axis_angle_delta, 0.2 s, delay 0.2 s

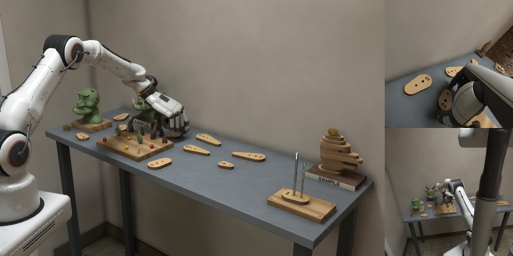R 787 -198 881, 13 -1 -99, 4 -100 1, 47, tips 21 18 177, 21 113 178, 9 62 106, -14 57 94, -30 55 85. Base. Camera -757 -810 1513, 89 30 -35, 32 -95 -1

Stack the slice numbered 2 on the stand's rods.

position: 0.0 -0.1 -0.1; rotation: -0.97 0.17 -0.15 0.3; gripper: 2.5; thumb: 0.1 0.9 -0.1; index: 0.1 -1.0 -0.1; middle: 0.0 0.0 -0.3; ring: 0.0 0.0 -0.3; little: 0.0 0.1 -0.2
base: 0.0 0.0 0.0
